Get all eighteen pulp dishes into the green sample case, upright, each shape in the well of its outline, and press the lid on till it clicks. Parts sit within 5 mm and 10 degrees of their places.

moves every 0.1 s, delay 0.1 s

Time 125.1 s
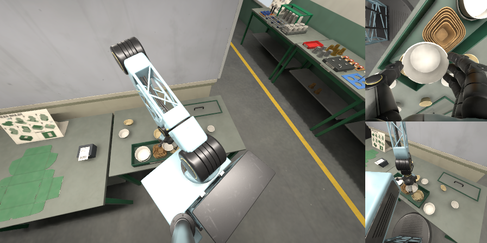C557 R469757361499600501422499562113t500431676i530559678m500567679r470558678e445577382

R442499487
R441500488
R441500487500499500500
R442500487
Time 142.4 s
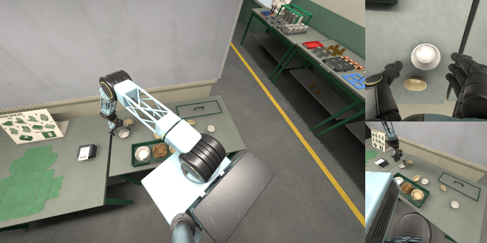C557 R359768399498600500402498482114t500430676i530567678m500568678r470566678e423606371

hold
R500500499
hold
hold
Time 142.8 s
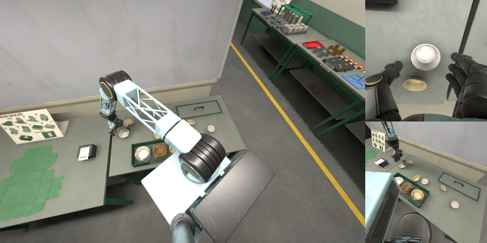C557 R359768399499600500402499481114t500430676i530567678m500568678r470566678e423606371

R500511500t500502500i500499500m500498500r500498500
R499522500t500505500i500495500m500495500r500495500
R499528499
R499523500t500504500i500495500m500495500r500495500
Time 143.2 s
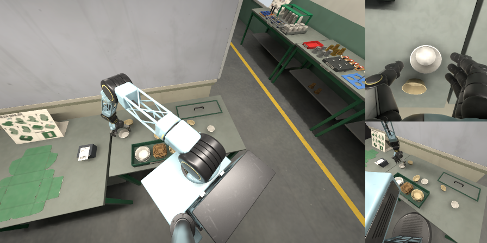C557 R359774399499600500402499481109t500433676i530565678m500565678r470564678e422610371

R500518500500500501500t500503500i500495500m500495500r500495500
R501513500i500495500m500495500r500495500
Rt500503500i500495500m500495500r500495500
R500502500t500503500i500495500m500495500r500495500
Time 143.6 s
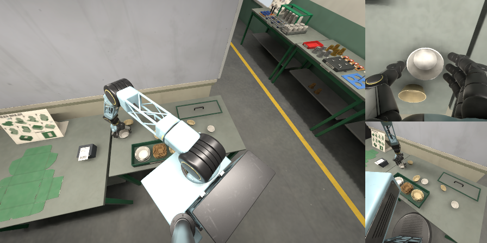C557 R358781399498600499402498481100t500436676i530559678m500559678r470558678e422618371

Rt500504500i500495500m500495500r500495500
Rt500504500i500495500m500495500r500495500
Rt500505500i500495500m500495500r500495500
Rt500500501i500495500m500499500r500495500
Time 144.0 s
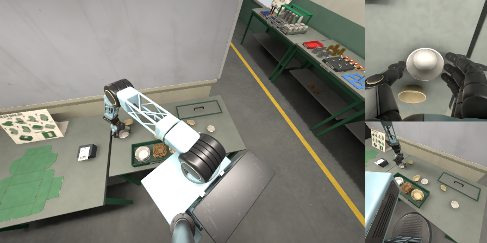C557 R358781399498600500402498481093t500439676i530554678m500555678r470553678e422618371

Rt500499500i500495500m500501500r500495500
Ri500495500r500495500
Ri500495500r500495500
Ri500495500r500495500
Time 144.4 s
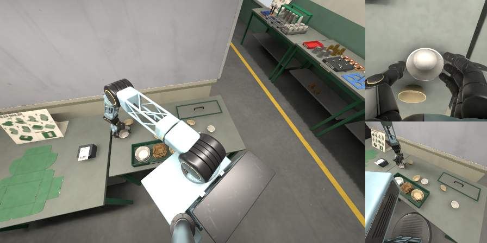C557 R358781399498600500402498481095t500438676i530548678m500556678r470547678e422618371

Ri500495500r500495500
Ri500495500r500495500
Ri500495500r500501500
Rt500506500i500499500m500499500r500499500
Rt500509501m500497500r500498500
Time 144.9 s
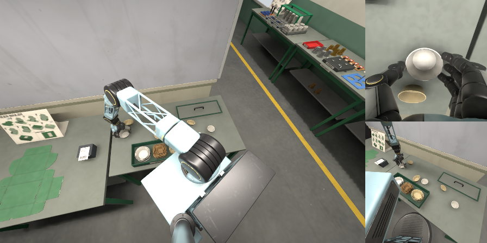C557 R358781399498600500402498481096t500437675i530543678m500556678r470544678e422618371

Rt500510500i500499499
Ri500496499m500496500r500496499
Ri500495499r500495499
R500498500
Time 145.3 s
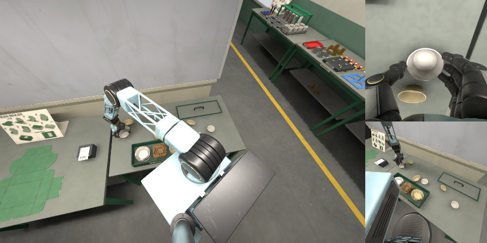C557 R358781399498600500402498481090t500441676i530545678m500554678r470544678e422618371

R501489500
R501476499
R502461498
R505453495
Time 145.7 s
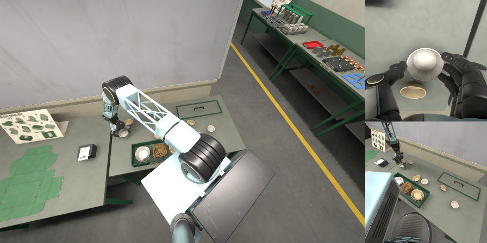C557 R359775399498600500402498482090t500441676i530545678m500554678r470544678e422614371

R516455485
R528464474
R538479464
R542491461
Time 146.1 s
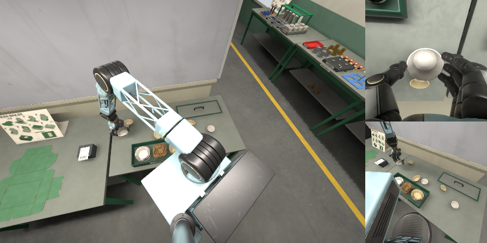C557 R366758391497600500402497482090t500441676i530545678m500554678r470544678e424593369

R544499459
R543500459
R544501458
R544500458
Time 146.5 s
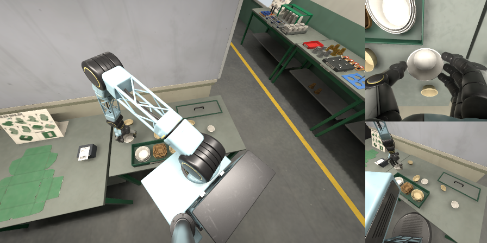C557 R384757375497600500402497482090t500441676i530544678m500554678r470544678e424580362

R544501459
R543501460
R542504461
R537507465
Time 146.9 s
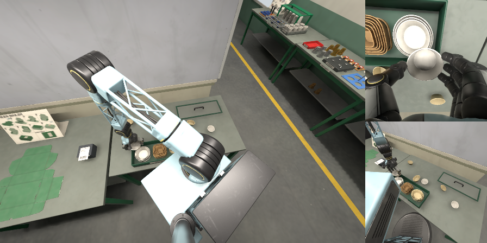C557 R402758358497600500402497482090t500441676i530544678m500554678r470544678e420574353

R527514474
R517518484
R508514493
R503506498500500499500
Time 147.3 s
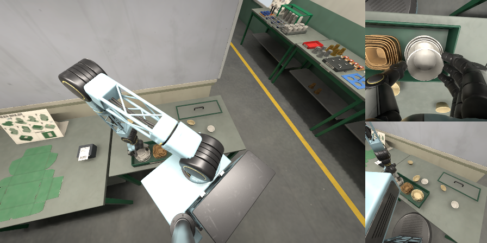C557 R412763349498600500402498482090t500441676i530544678m500554678r470544678e414577346

hold
hold
hold
hold
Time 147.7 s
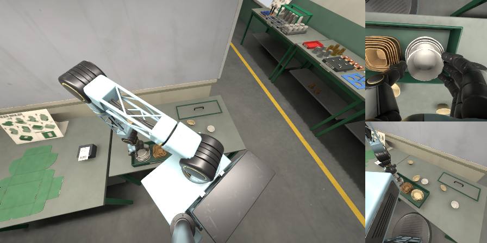C557 R412764348498600500402498482090t500441676i530544678m500554678r470544678e413579345

R501508500
R501516499499500500500
R501520499
R500517500
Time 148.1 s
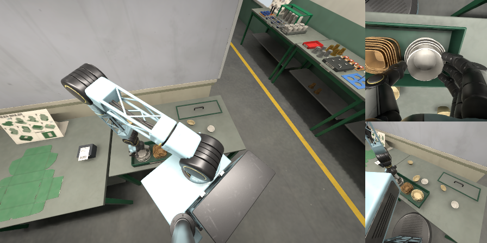C557 R412768348499600499402499482090t500441676i530544678m500554678r470544678e413582346

R502512500
R500507500
R500504500
hold
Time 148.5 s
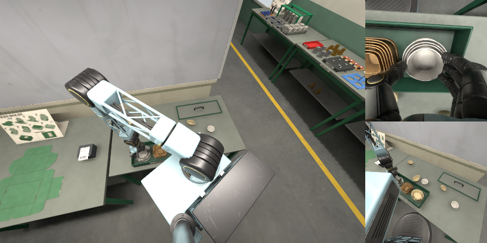C557 R412773348499600499402498482090t500441676i530544678m500554678r470544678e411587347

hold
hold
Rt500494499i500505500m500505500r500505500
hold
Rt500494499
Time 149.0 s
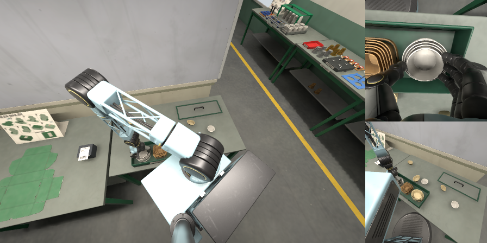C557 R412773348498600499402498482093t500439675i530546678m500555678r470545678e411588347

Rt500494499i500505500m500505500r500505500
Rt500497500i500505500m500505500r500505500
Rt500499501i500505500m500505500r500505500
Ri500505500m500505500r500505500
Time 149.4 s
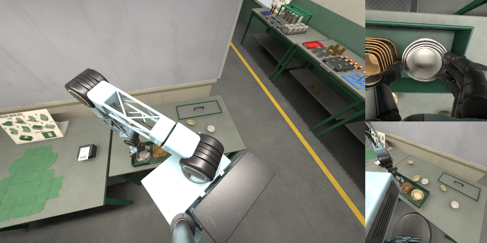C557 R412773348498600499402498482105t500434674i530552678m500561678r470551678e411588347

Rt500500501i500505500m500504500r500505500
Rt500499501i500505500m500504500r500505500
Rt500498500i500505500m500503500r500505500
Rt500498500i500505500m500503500r500505500
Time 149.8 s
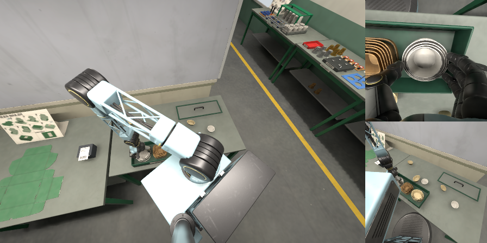C557 R412773348498600499402498482110t500433676i530557678m500566678r470557678e411588347

Rt500498500i500504500r500505500
R500498501t500504500i500502500m500494500r500502500
R502487502
R505475505
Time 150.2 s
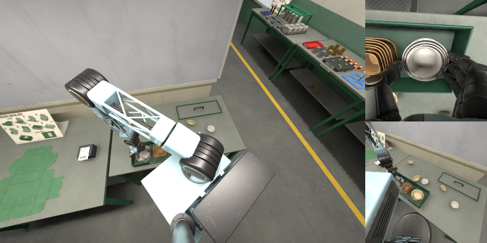C557 R412772348499600499402498482109t500433676i530561678m500565678r470561678e411587347

R515472516
R527477528500499500500
R535487538
R538495542500499500500
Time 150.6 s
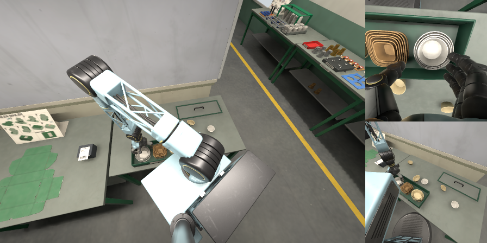C557 R420762356498600499402498481102t500436676i530561678m500561678r470561678e418578352

R539500542500499500500
R539501542500498500500
R540500542
R540500542
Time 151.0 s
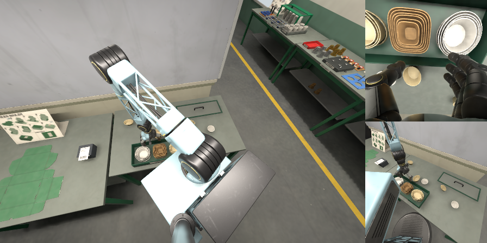C557 R436762373498600499402498478102t500436676i530561678m500561678r470561678e430577368

R539500542500499500500
R539500542
R539500542501498500500
R539501542
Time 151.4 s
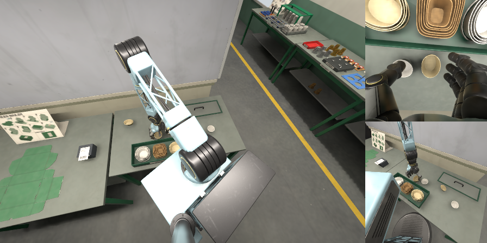C557 R452762390498600499403498477102t500436676i530561678m500561678r470561678e448577384

R536504539
R533508535500499500500
R524514525
R515517515
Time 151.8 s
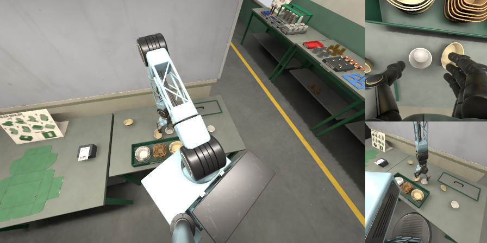C557 R466764405498600499403498475102t500436676i530561678m500561678r470561678e467579397

R506512506
hold
R500500500
hold
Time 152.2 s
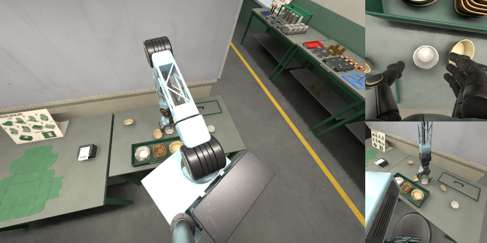C557 R468768408498600499403498475102t500436676i530561678m500561678r470561678e472583401

hold
R499512499t500501500i500498500m500499500r500498500
R499522499500500499500t500504500i500494500m500495500r500495500
R499527498t500505500r500495500
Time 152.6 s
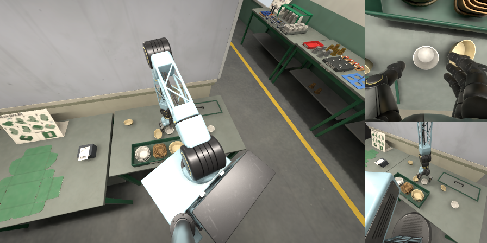C557 R468771407498600499403498475102t500436676i530561678m500561678r470560678e470585401

R498523500i500494500m500495500r500495500
R500518499t500503500i500495500m500495500r500495500
R500513500t500503500i500495500m500495500r500495500
R500507500i500495500m500495500r500495500
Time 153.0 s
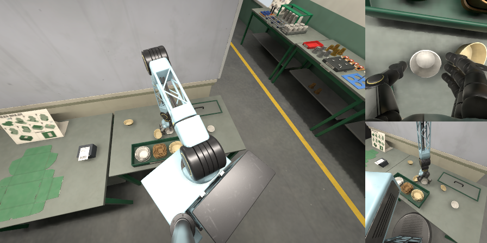C557 R468780407499600499403499475091t500440676i530554678m500555678r470554678e467594402

Rt500504500i500495500m500495500r500495500
Rt500504500i500495500m500495500r500495500
Rt500505500i500495500m500495500r500495500
R500500500t500505500i500495500m500495500r500495500
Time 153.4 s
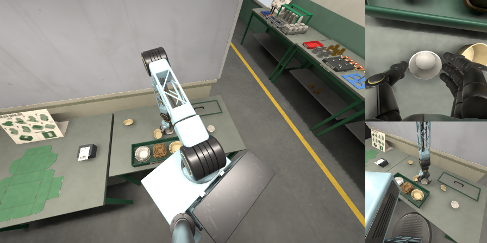C557 R468781407499600499403499475082t500444675i530548678m500549678r470549678e466596402

Rt500501500i500495500m500499500r500495500
Ri500495500r500495500
Ri500495500r500495500
Ri500495500r500495500
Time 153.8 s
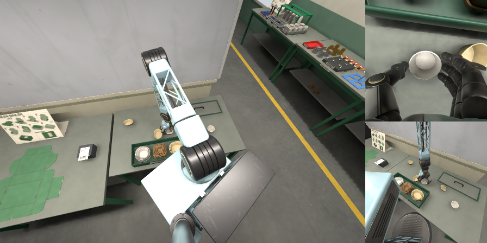C557 R468781407499600499403499475080t500445676i530543678m500549678r470543678e466596402

Ri500495500r500495500
Ri500495500r500495500
Ri500500501r500495500
Rr500499500
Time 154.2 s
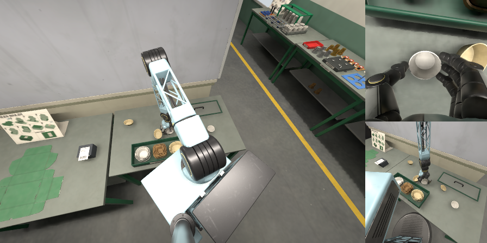C557 R468781407499600499403499475081t500445675i530538678m500549678r470538678e466596402

Rt500505501i500499500m500498500
Rt500508500i500496499m500497500r500498500
hold
Ri500496499m500496499r500496499
hold
R500498500r500496499
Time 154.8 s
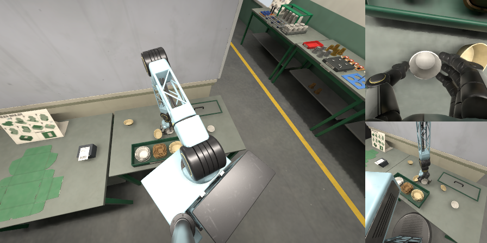C557 R468781407499600500403499475078t500447676i530538678m500548678r470538678e466596402

R500489500m500497500
R500477500
R499464498
R496457494
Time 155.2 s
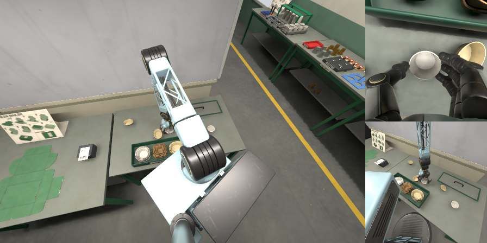C557 R468777407499600500403499475077t500447676i530538678m500547678r470537678e467592401

R486457485500500500500
R476464474
R466477464
R462490459
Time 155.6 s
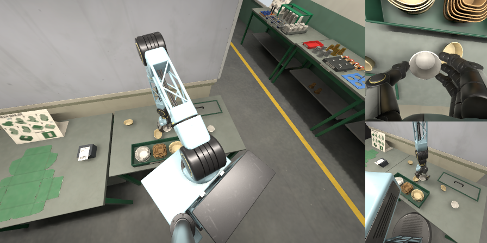C557 R462760402498600500403498475077t500447676i530538678m500547678r470537678e464575394

R461498458
R461500458500501500500
R461500457
R460500457
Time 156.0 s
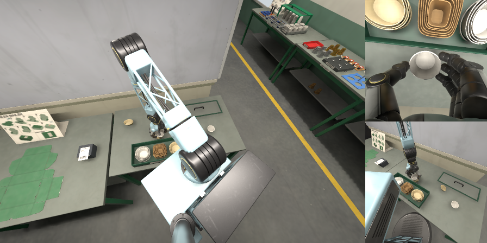C557 R447758385499600500403499476077t500447676i530538678m500547678r470537678e445572380

R460500458
R461500458499500500500
R461500458
R461501458
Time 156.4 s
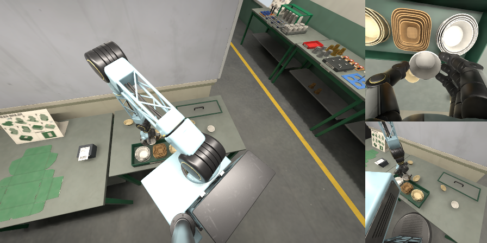C557 R431758368499600500403499476077t500447676i530538678m500547678r470537678e429572364

R463504460
R467508464
R476514475500501501500
R486517485
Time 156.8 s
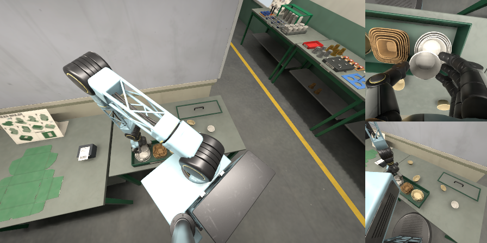C557 R416759352499600500403499476077t500447676i530538678m500547678r470537678e417574349

R495513494
hold
hold
hold
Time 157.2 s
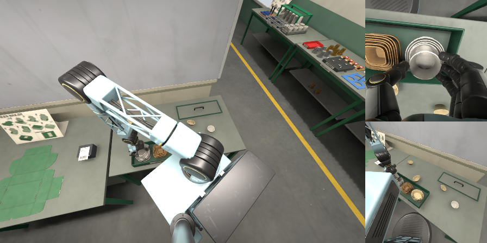C557 R412764348498600500403498477077t500447676i530538678m500547678r470537678e413579345

R500500500
hold
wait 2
R500508499
R500515499
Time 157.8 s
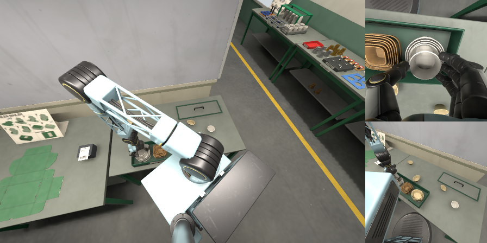C557 R412764348498600500403498477077t500447676i530538678m500547678r470537678e413579345

R500518499500500499500
R499515501
R501512500
R501507500
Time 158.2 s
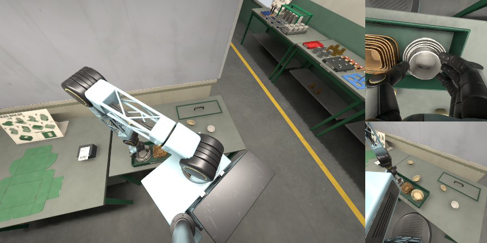C557 R412771348499600500403499477077t500447676i530538678m500547678r470537678e411585345

R500503500
R500501500
hold
hold
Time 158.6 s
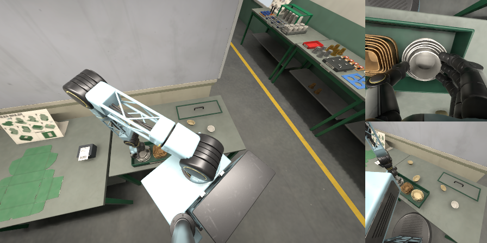C557 R412773348499600500403499477077t500447676i530538678m500547678r470537678e410587345

Rt500494500i500505501m500505501r500505501
hold
Rt500494500
Rt500494499i500505500m500505500r500505500
Rt500494499i500505500m500505500r500505500
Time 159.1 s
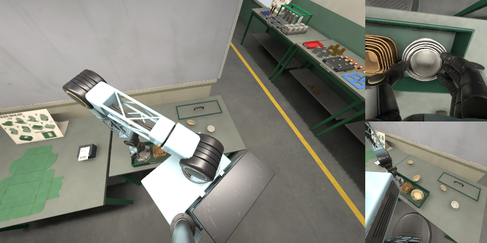C557 R412773348499600500403499477087t500442676i530542679m500552679r470542679e410587345

Rt500494499i500505500m500505500r500505500
Rt500496500i500505500m500505500r500505500
Ri500505500m500505500r500505500
Ri500505500r500505500
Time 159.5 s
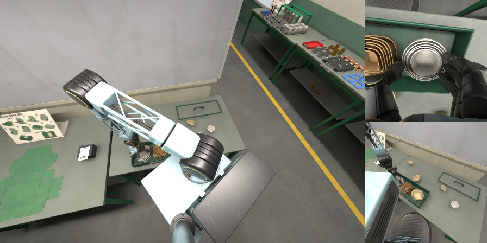C557 R412773348499600500403499477098t500436675i530548679m500557679r470547679e410587345

Rt500498500i500505500m500504499r500505500
Ri500505500r500505500
Ri500505500r500504500
R500498501t500505501i500506499m500497500r500506499
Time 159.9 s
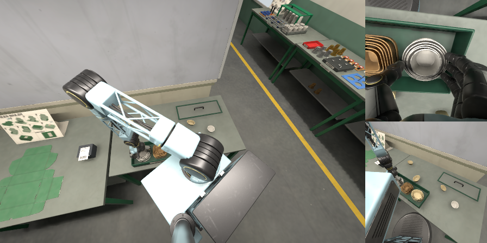C557 R412773348499600500403499477104t500434675i530553679m500561678r470553679e410587345

R501487502i500504499
R504476506
R512473519t500503500
R520478533500499500500
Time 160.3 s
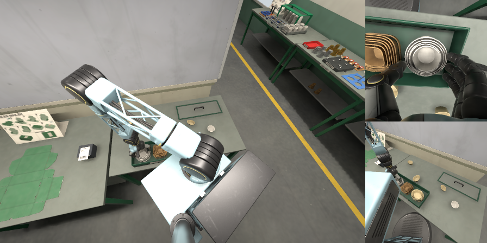C557 R413766350499600500403499477097t500439676i530558678m500559678r470558678e412582346

R525488544
R528496548
R528499549
R528499549
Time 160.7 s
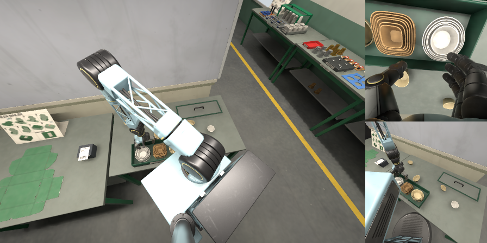C557 R423762367499600500403499476096t500440676i530558678m500559678r470558678e423577360

R528500549500499500500
R528501548
R526505545
R524509541
